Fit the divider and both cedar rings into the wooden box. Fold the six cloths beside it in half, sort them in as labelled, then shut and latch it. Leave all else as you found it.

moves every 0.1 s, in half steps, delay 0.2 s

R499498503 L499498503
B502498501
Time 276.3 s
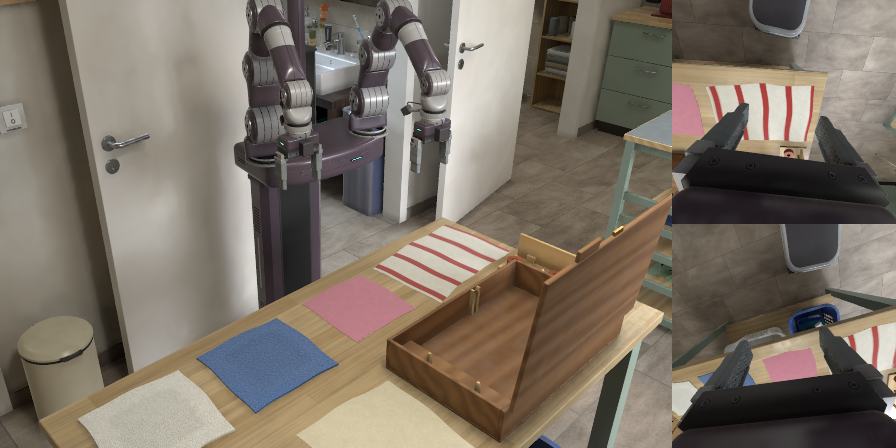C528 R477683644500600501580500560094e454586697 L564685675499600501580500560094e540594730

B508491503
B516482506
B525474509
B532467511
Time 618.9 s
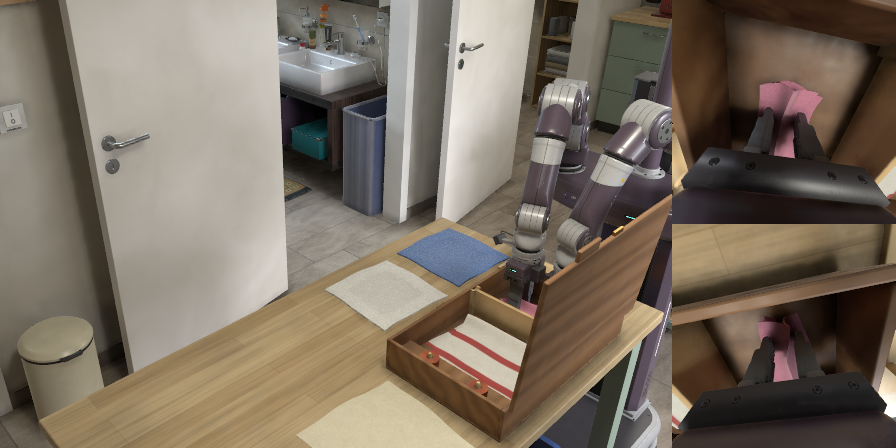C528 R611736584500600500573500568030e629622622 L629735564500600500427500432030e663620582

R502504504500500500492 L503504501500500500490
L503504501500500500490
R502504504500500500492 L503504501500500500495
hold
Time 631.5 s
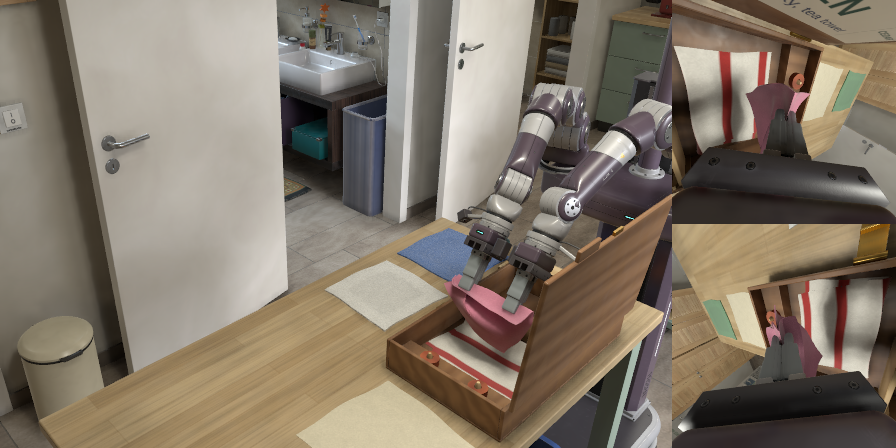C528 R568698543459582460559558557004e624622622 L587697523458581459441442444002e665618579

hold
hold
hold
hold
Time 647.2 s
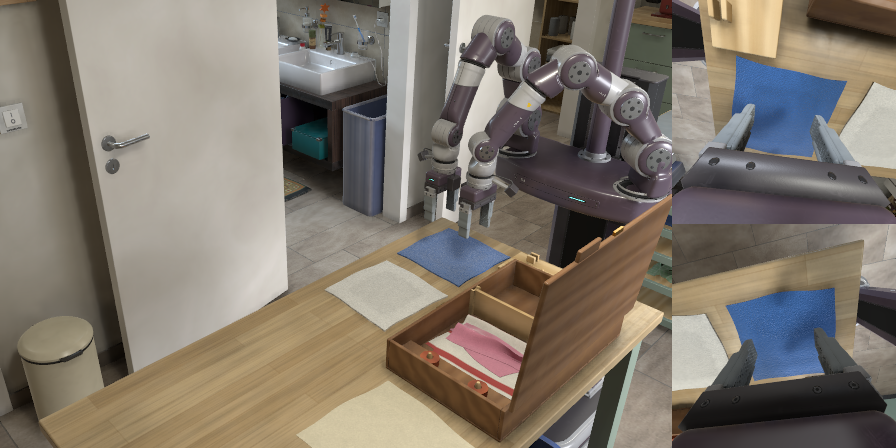C528 R572713658500600500573500569081e600596683 L592713636501600500427501432078e639605639

R500566500500508500500 L496564496500506500500
R499564498500506500503 L496564496499506503500
R503564501501506502500 L496562496499506503500
R504558503499506503500 L498558496499506503500
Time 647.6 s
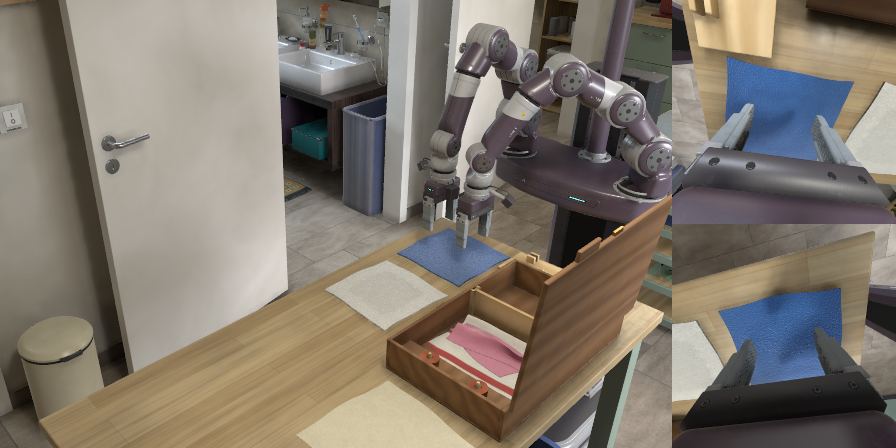C528 R571724658501600500575499566081e594604677 L590724636501600500425501434081e633613638

R503536501 L501536497
L502512499501502502500
L503498501
hold
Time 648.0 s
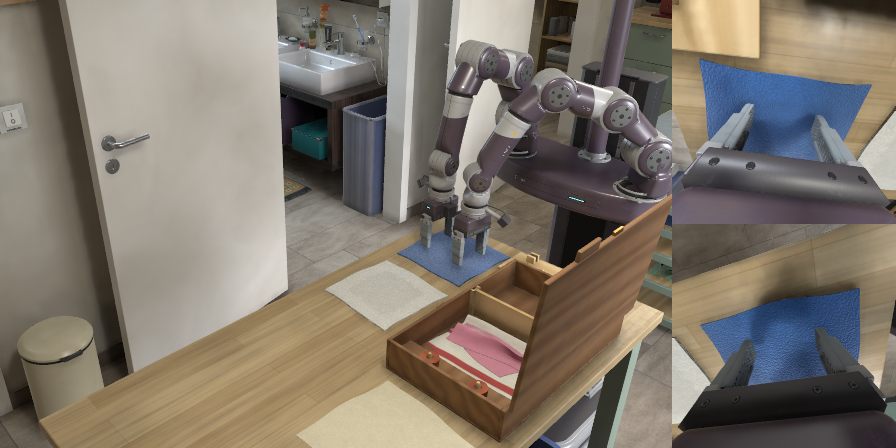C528 R571734658500600500577500563084e590611674 L590734635500600500423500437081e629619638

hold
hold
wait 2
R504498500
L504498498
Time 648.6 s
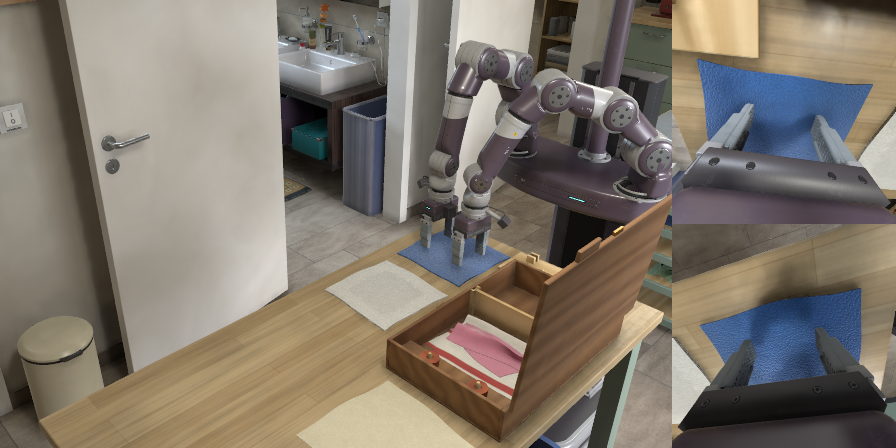C528 R571734658500600500577500563084e590610674 L590734635500600500422500437081e629619638

R504498498
hold
hold
hold
L503500501
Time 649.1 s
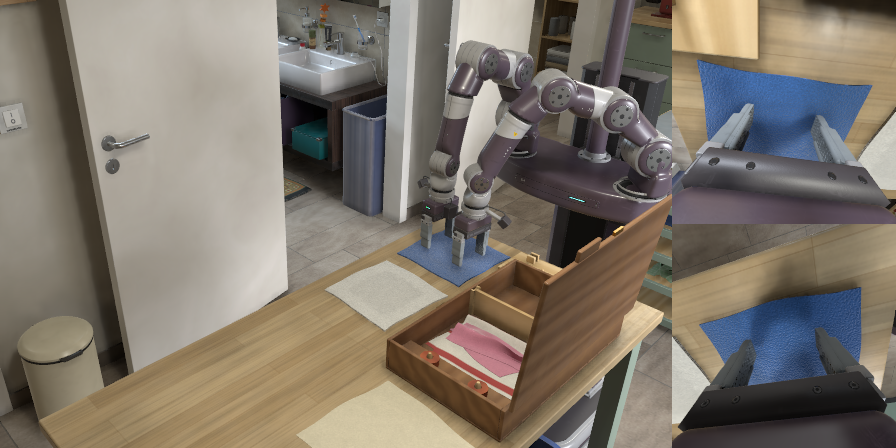C528 R572734658500600500577500563084e590610674 L590734635500600500422500437081e629619637

R503502501 L503502501
R503506501 L503506501
R502506499 L502506499
R502506499 L502506499
R503506501 L503506501
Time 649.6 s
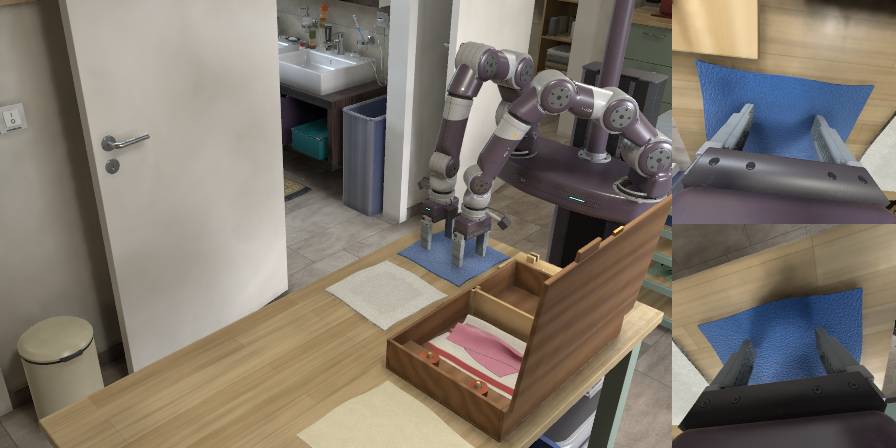C528 R571735658500600500577500563084e590611673 L590735635500600500422500437081e629620638

R503506501 L503508501
R503506501 L503508501
R502506499 L502506499
R502498499 L502498499
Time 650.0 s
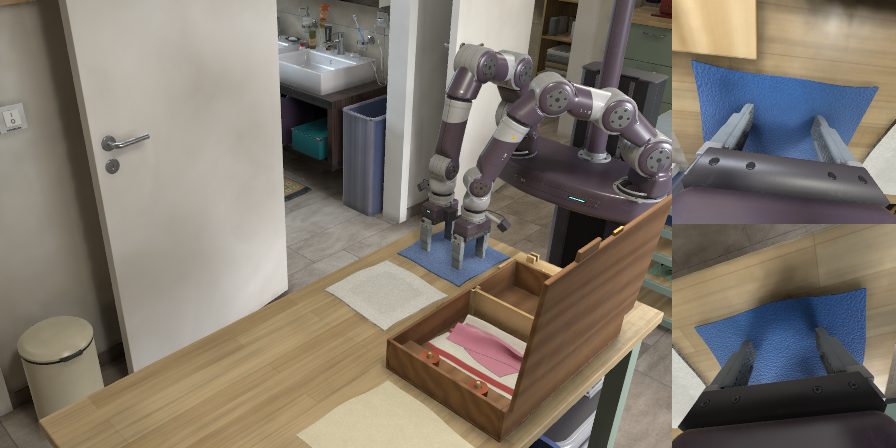C528 R572737658500600500577500563084e589613673 L590737635500600500422500437081e628621638

hold
hold
hold
hold
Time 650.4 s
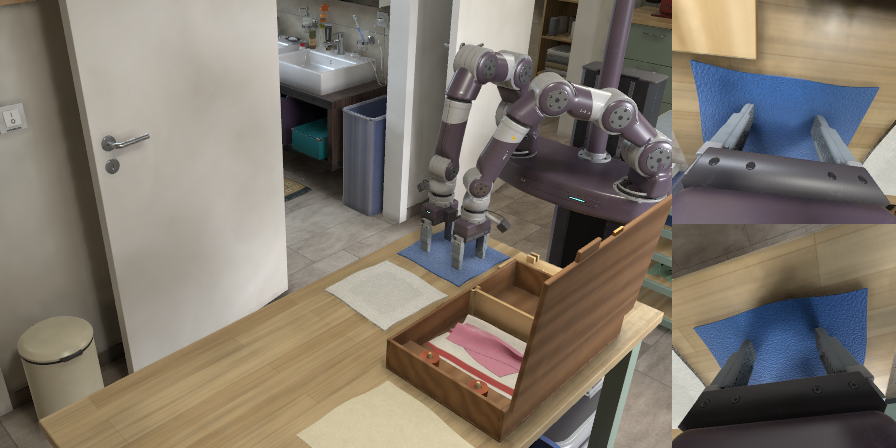C528 R571737658500600500577500563084e589613673 L590737635500600500422500437081e628621637

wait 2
R503500501 L503500501
R503502501 L503502501
R502502499
R502502499 L502502499
R502504499500502500497
R503502501500502500509
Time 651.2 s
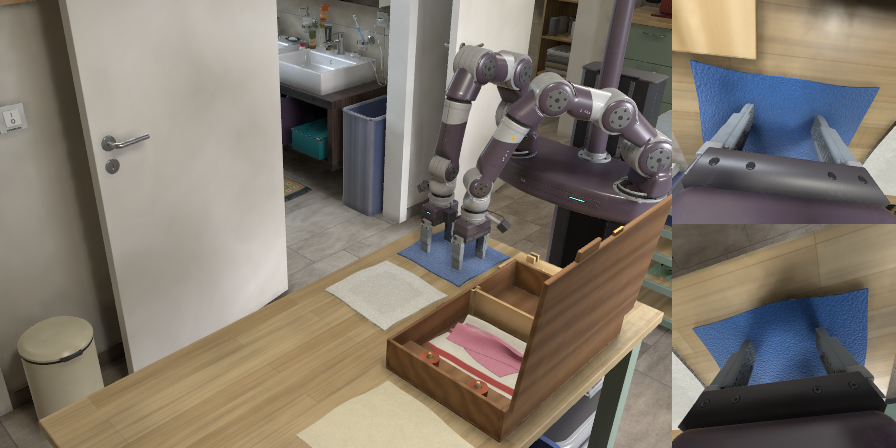C528 R572737658500600500577500563084e589613673 L590737635500600500422500437081e628621637

R502502499 L502504499
R503504501500500500491 L503504501500500500492
R503502501
L502502499
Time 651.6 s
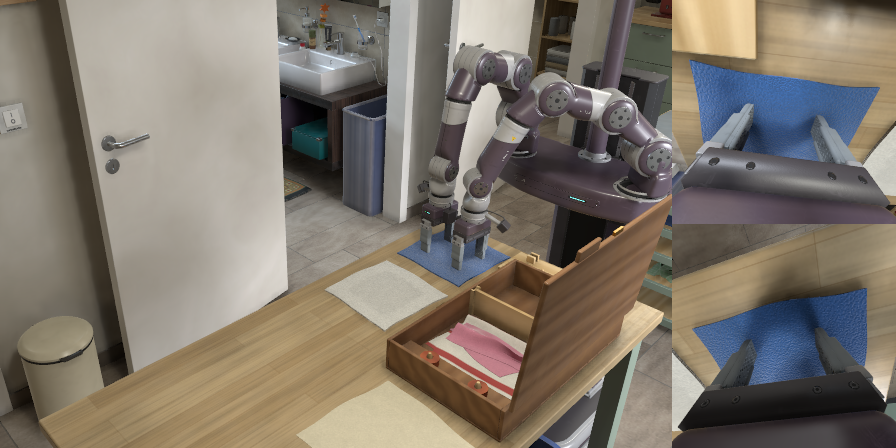C528 R571737658500600500578500563083e588613672 L590737635500600500422500437081e628621637

L502502499
R502504499498500501490 L502504499498500501490
hold
R503502501500500500491 L503502501500500500491
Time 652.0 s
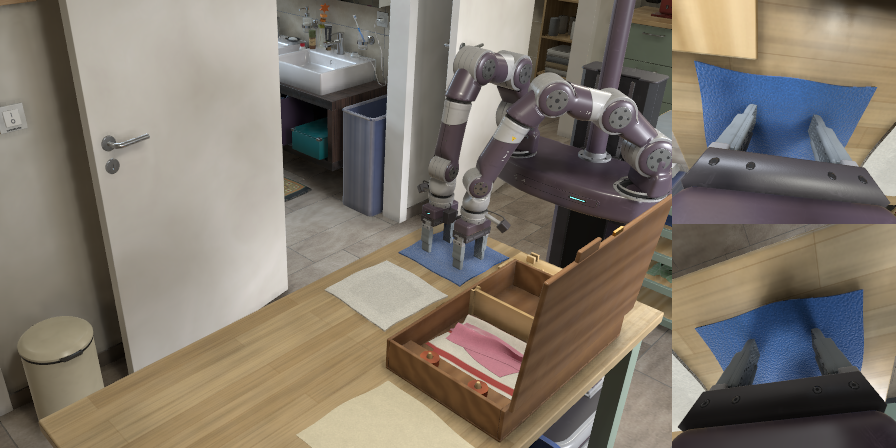C528 R572737658500600500578500563064e588613673 L590737635500600500422500437064e628621637

hold
R502502499500500500490 L502504499500500500491
hold
R503504501498500501491 L502502499500500500490
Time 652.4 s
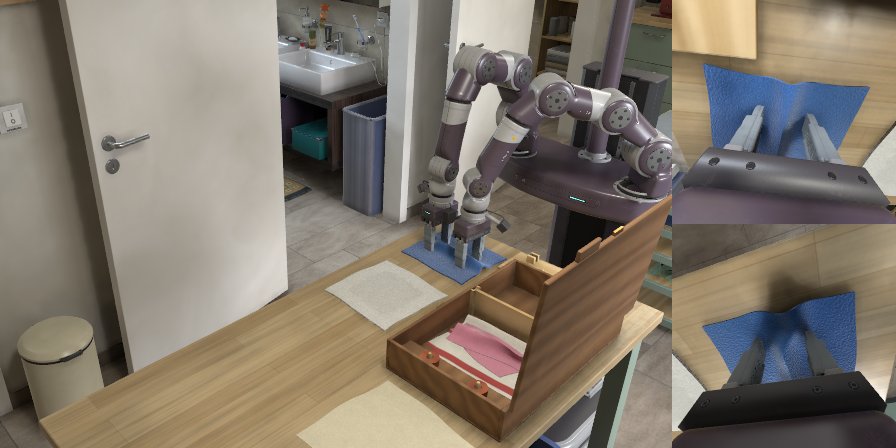C528 R572737658500600500578500563046e588613673 L590737635500600500422500437046e628621637

hold
R503502501500500500490 L504504500500500500491
hold
R502504499500500500491 L504504500500500500490
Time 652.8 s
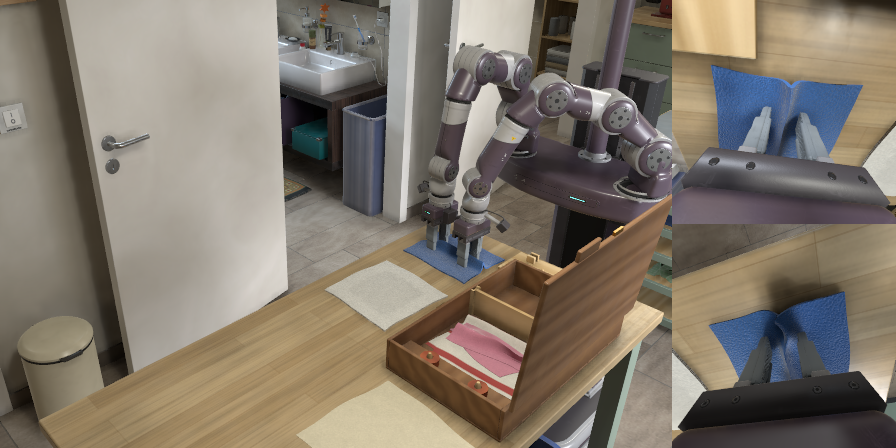C528 R572737658500600500578500563028e588613673 L590737635500600500422500437028e628621637

hold
R503502501501498502490 L503504501500500500490
hold
R502504499500500500494 L502502499500500500491
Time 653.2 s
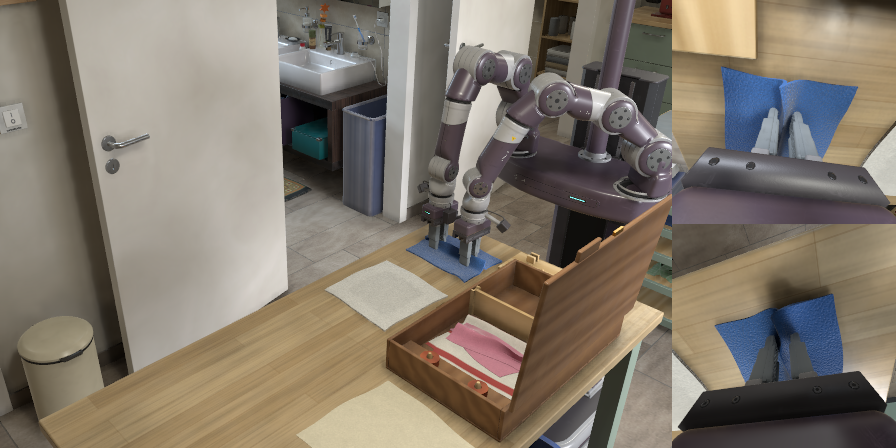C528 R572737658500600500578500563011e589613672 L590737635500600500422500437009e628621637

R501504502500500500494
R501504502 L504504498
hold
R501502502
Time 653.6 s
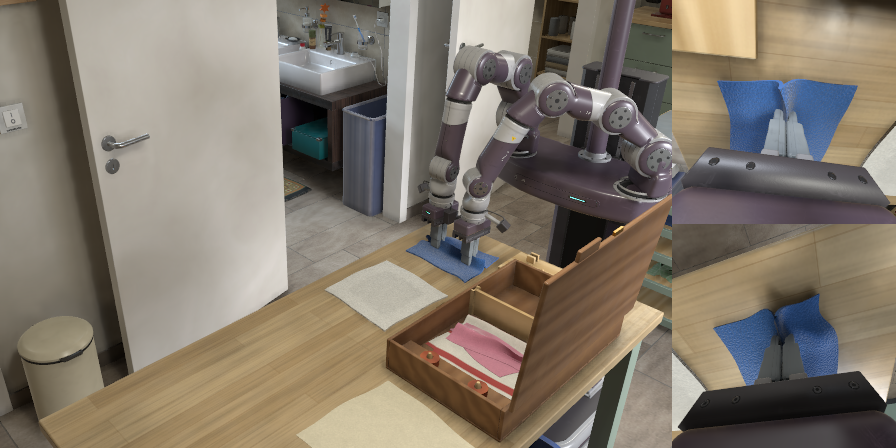C528 R572737658500600500578500563006e589613672 L590737635500600500422500437005e628621637

hold
hold
R503496501 L504496500
R503488501499500498500 L504490500
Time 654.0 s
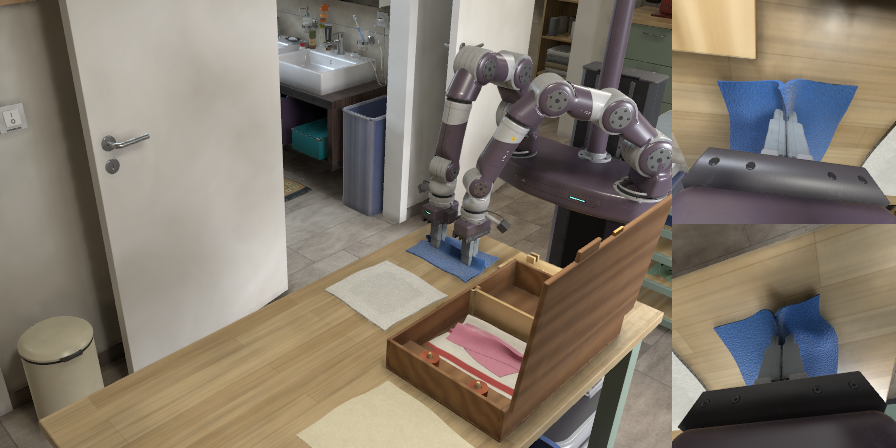C528 R572737658500600500578500563006e589613672 L590737635500600500422500437005e628621637

R501484502499500498490 L503484501
R503480501 L503480501
R503476501 L504478500
R502472499501502502500 L504472498498502501500
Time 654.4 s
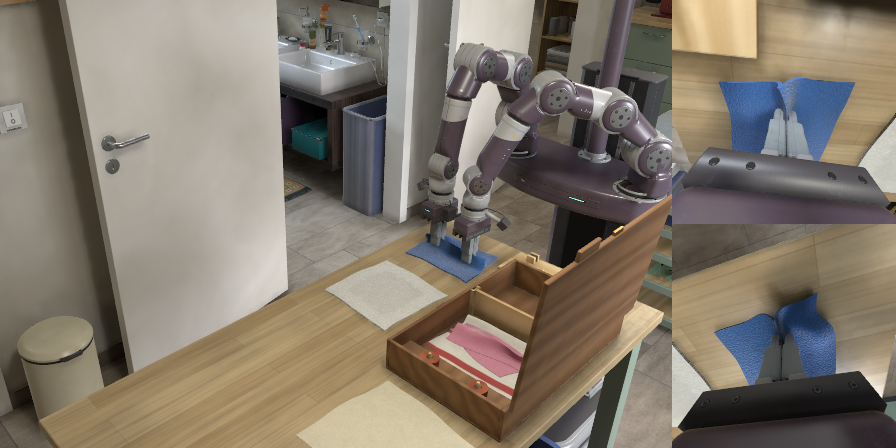C528 R571735658501600500578500563005e590611674 L590734635500600500422500437005e629619638

R501466497497502504500 L501464497496502504500
R503458496495500507500 L500458496493500508500
R502450495492500511500 L499450494491500509500
R501446493492500511500 L501446493491500509500
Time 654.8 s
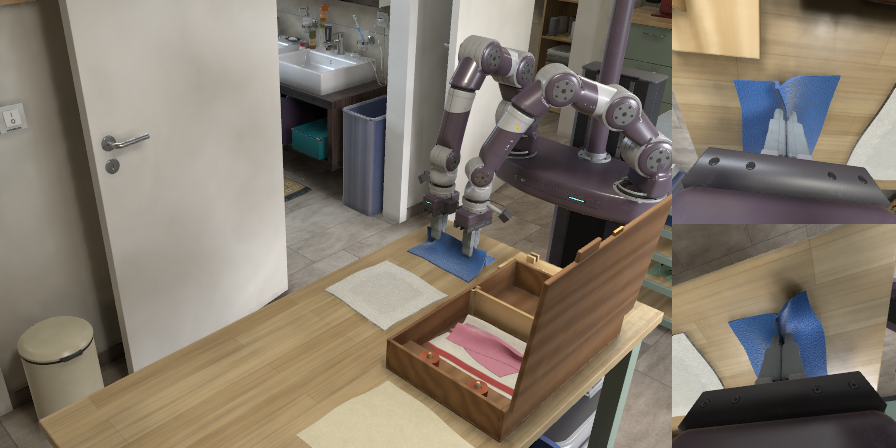C528 R571728657498600497578503562005e594605677 L589727635497600498422496437005e633614638

R500446491492500511500 L502446490491500509500
R500446487492500511500 L500446487492500511500
R501446475492498511500 L500446478492500511500
R502448468490498512500 L503446470490498512500
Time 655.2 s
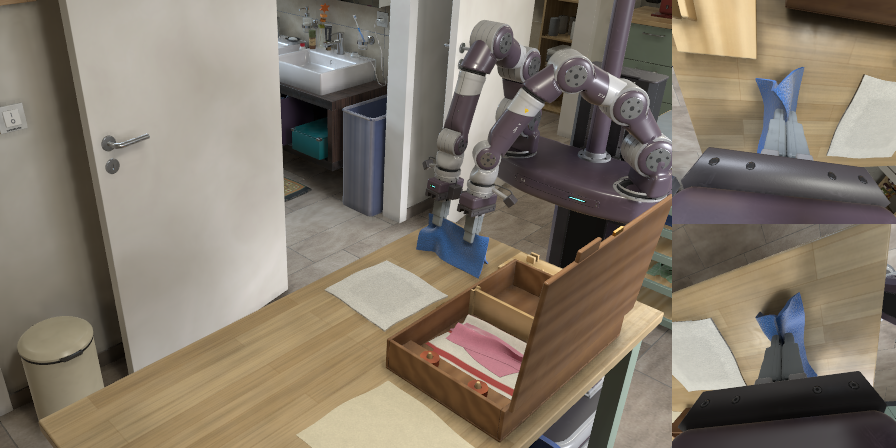C528 R571716655490599491577513562005e601597682 L589716633490599492423487438005e639606639

R502448461490498512500 L503448462488498513500
R503448458490498512500 L505448457488498513500
R504452455488498513500 L506452454488498513500
R505456453488498513500 L509458455490496512500
